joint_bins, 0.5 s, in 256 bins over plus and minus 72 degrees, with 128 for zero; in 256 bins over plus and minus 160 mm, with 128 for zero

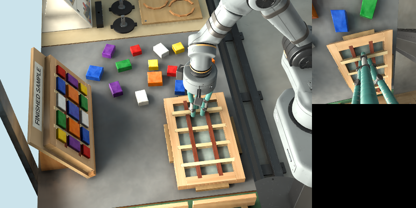R joints 87 -87 27 126 -6 32 50, 370 -153 36, 0 1 -100, -87 -50 -1, 19. Torso joints 762. Base. Camera 589 787 1351, -5 -60 -80, -99 12 -2

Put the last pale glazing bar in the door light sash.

127 128 130 128 126 126 131 20 128 128 128 128
